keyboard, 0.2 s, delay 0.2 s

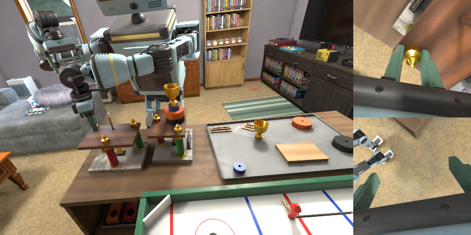R -518 161 800, 19 97 -17, -66 0 -75, 110. L -366 350 564, 0 100 0, 43 0 -90, 26. Base. Camera 1301, -5 52 85, 100 10 0

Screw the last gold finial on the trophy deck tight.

L> e23 x2
